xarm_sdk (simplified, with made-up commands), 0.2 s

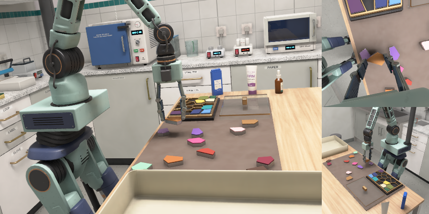R 391 39 92, 1 -1 -100, 100 10 0, 59. Base. Camera 683 -1064 447, -28 92 -27, 96 25 -12
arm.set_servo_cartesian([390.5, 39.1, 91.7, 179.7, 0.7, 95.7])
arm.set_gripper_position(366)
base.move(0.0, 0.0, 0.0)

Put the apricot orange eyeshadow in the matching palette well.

arm.set_servo_cartesian([390.8, 102.1, 91.7, 179.8, 0.0, 76.2])
arm.set_gripper_position(350)
